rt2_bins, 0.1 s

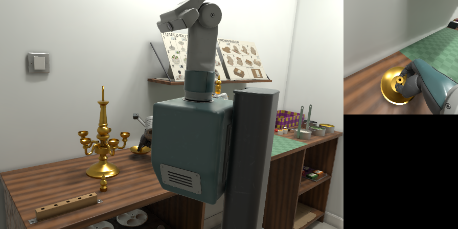R 590 -506 51, 50 9 -86, 16 -99 -1, 6, tips 14 32 123, 15 62 124, 6 43 65, -10 41 58, -21 40 53. Base. Camera -235 632 534, 48 -85 -21, -86 -50 5

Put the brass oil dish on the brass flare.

0 128 128 131 128 128 128 255 128 128 128 128 128 128 128 128 128 127 129 128 128 128 128 128 128 128
